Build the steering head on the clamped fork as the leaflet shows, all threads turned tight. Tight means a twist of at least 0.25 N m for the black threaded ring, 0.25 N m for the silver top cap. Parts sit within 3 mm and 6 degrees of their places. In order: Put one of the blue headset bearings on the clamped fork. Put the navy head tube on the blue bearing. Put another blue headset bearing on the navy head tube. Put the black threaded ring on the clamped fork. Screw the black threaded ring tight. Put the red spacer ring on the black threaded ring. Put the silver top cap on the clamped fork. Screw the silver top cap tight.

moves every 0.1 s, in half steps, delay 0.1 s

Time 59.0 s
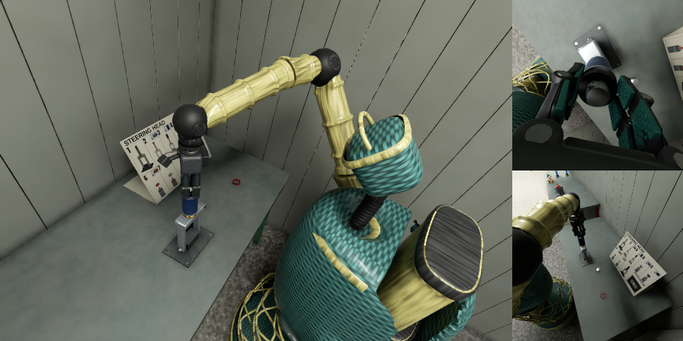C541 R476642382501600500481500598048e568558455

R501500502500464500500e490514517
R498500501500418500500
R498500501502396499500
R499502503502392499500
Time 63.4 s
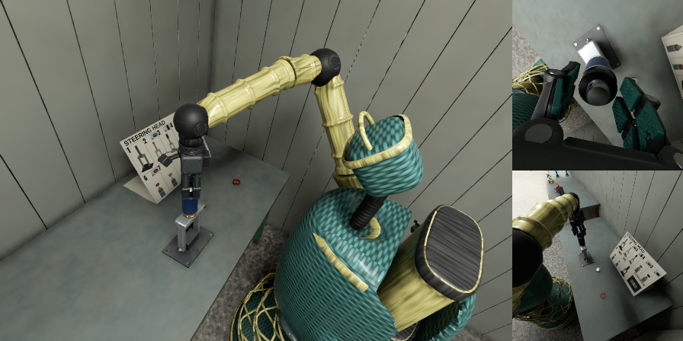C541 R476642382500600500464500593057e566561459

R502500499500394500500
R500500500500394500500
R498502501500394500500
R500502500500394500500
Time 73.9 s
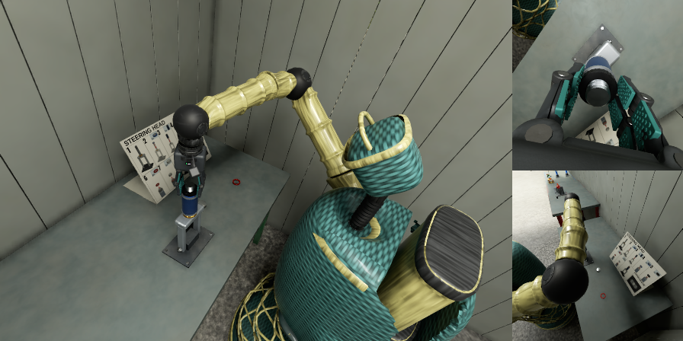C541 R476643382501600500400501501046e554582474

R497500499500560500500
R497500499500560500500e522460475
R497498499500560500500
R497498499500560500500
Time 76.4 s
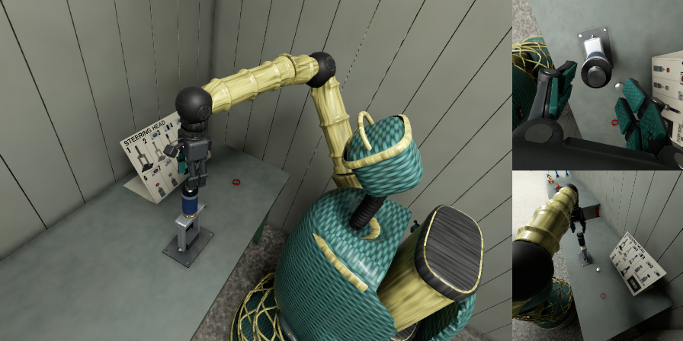C541 R477630384499600500443499582065e568563465

R532520584499526507500
R533536586500528509500
R532546582501526508500e571502543
R533550581501526508500e568504540
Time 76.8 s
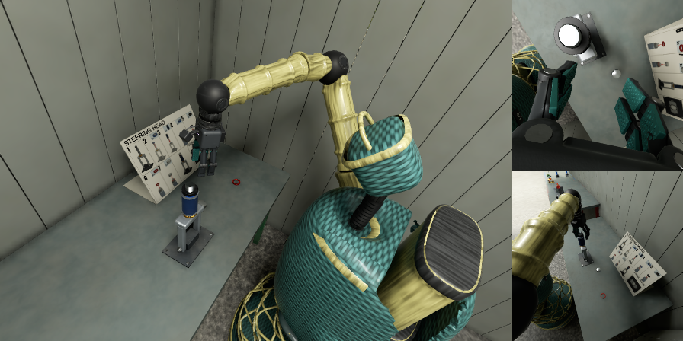C541 R483633401492600500460497592065e582563475

R531552580500528509500
R530554579500528509500
R530558579501528508500
R531558576501526508500
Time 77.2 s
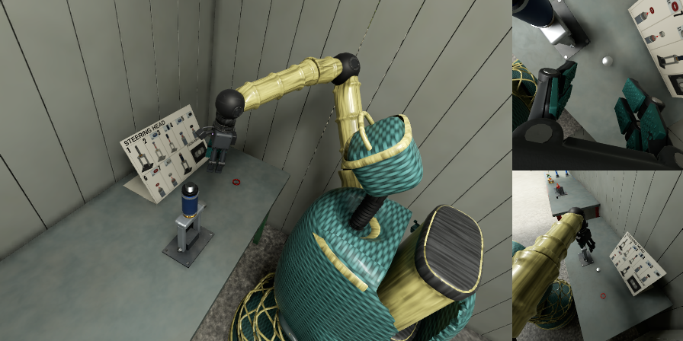C541 R490645419486599502481495598065e597565485

R528560575501526508500
R528560575501528508500
R528562575501528508500
R529564572500526509500
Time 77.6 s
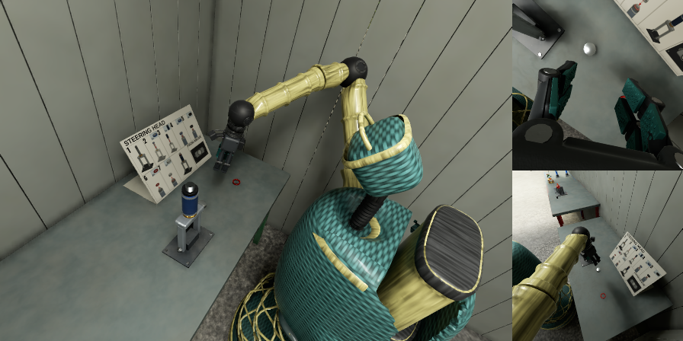C541 R497658436480598506502494600065e608569492

R529566570500528509500
R527568571501528508500
R526566569502526510500
R526570569502528510500
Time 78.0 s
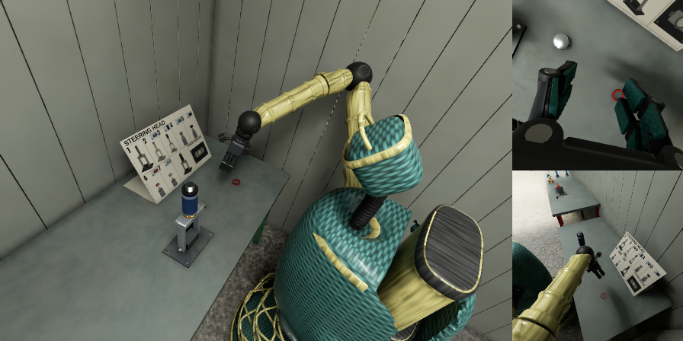C541 R503673452475596510523496597065e618574498

R527572567501528508500
R524574564501528508500
R522576560501526508500
R522576556501526508500
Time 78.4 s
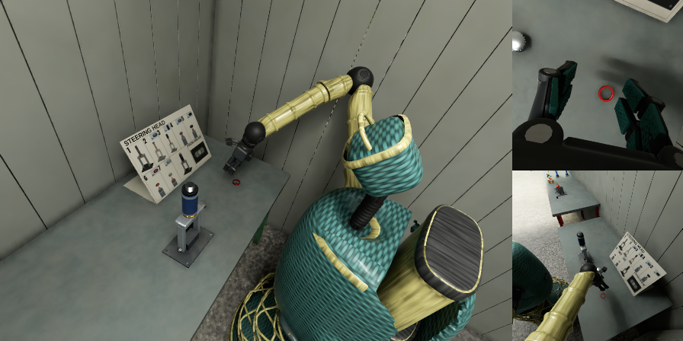C541 R508689467471594516543498590065e623579502

R515566539501518506500
R510554522502508504500
R504530509
R501508502502502499500
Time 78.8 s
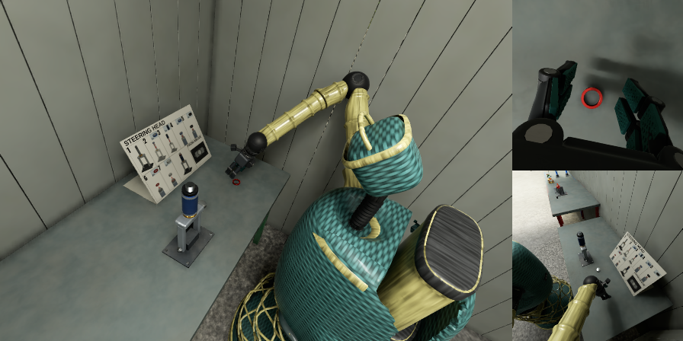C541 R512704476469593520555500584065e623586507

hold
hold
R503512497500500500495
R508526492498500501491
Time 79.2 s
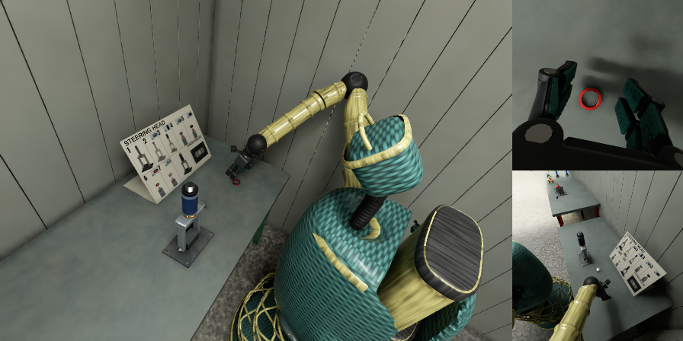C541 R512705477470593521555499583065e622586507

R506532493e490522513
R502532499
R500528500
R499522498
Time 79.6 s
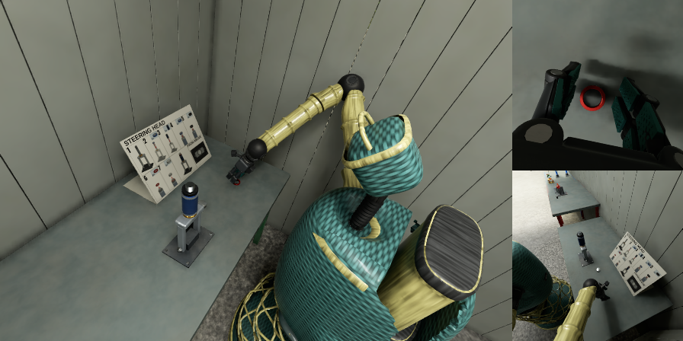C541 R513711476469593520555500583056e620590509

R501512497
hold
hold
R500498500500500500460
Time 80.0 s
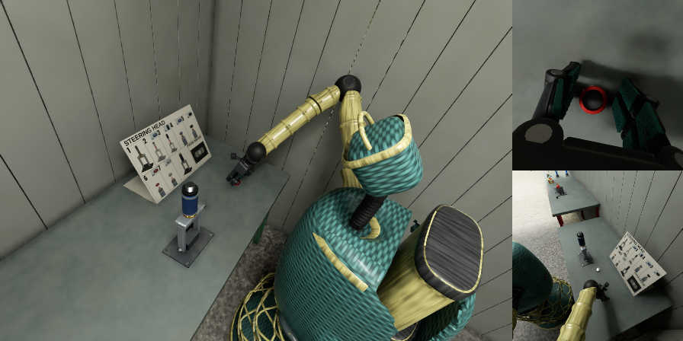C541 R513714476469593520555500583056e618591510

R498500501500500500460
R500500500500500500460
R499500498500500500461
R499494498
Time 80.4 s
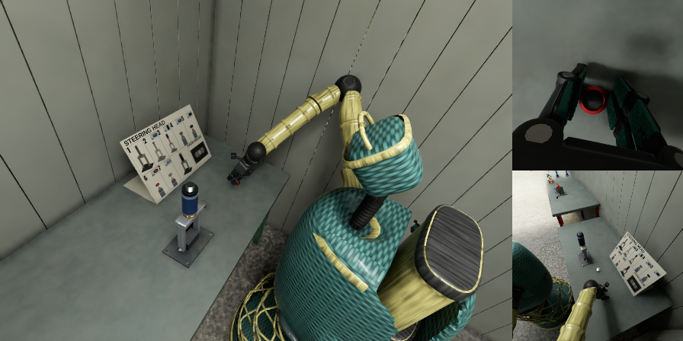C541 R513714476469593520555500583039e618591510

R498470495500496500500
R494442487500492500500
R487420471500488500500
R482408458500486500500
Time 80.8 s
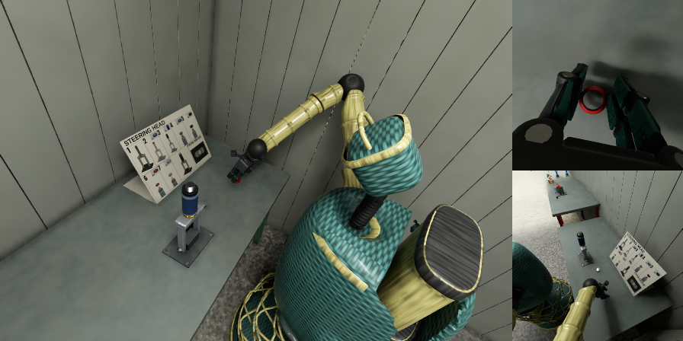C541 R513708474469593519553501585039e621588508

R477408447502484499500
R474412441500484500500
R470416437499484498500e495468474
R469420435499484498500e490472476
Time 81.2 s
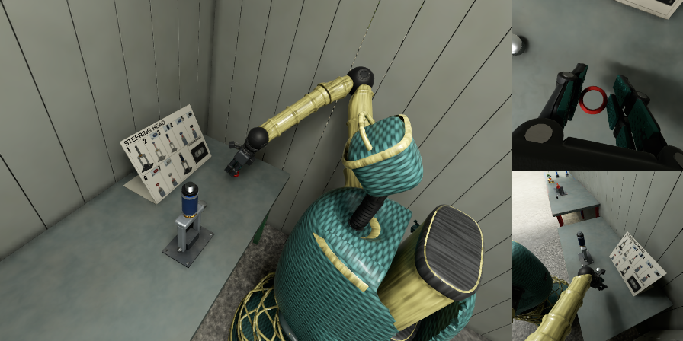C541 R508688464467593516543500590039e623577501

R468422431498484501500
R468422427498484501500
R468426427500484500500
R468428427500484500500
